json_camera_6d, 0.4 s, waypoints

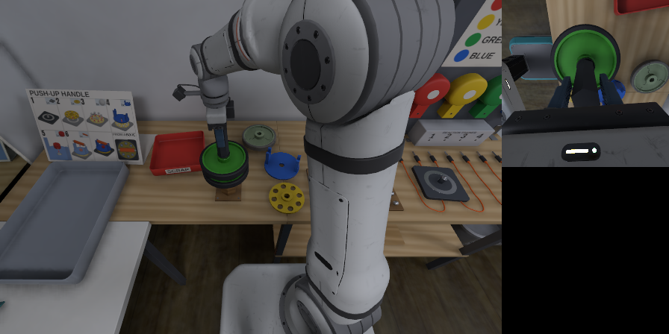R -88 -89 650, 0 63 78, -8 -78 63, 45. Base. Camera 742, 0 -63 -78
{"arm": {"position": [-0.088, -0.089, 0.650], "rotation": [-0.997, 0.065, -0.051, -0.082, -0.776, 0.625], "gripper": 0.045}, "base": [0.000, 0.000, 0.000]}

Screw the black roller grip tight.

{"arm": {"position": [-0.088, -0.090, 0.650], "rotation": [-0.574, 0.638, -0.513, -0.819, -0.448, 0.360], "gripper": 0.045}, "base": [0.000, 0.000, 0.000]}
